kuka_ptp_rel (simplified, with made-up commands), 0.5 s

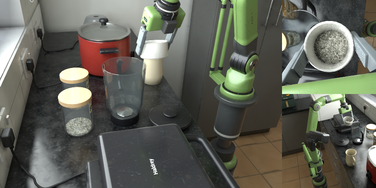R joints -22 15 80 -55 105 66, 382 61 259, 12 -36 -93, -97 -26 -3, 87. Camera 599 782 547, -21 -83 -52, -97 23 2

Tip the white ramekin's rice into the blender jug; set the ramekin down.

PTP_REL {A1 5.72, A2 13.01, A3 -22.79, A4 14.11, A5 5.72, A6 -9.47}
GRIP(77.0)
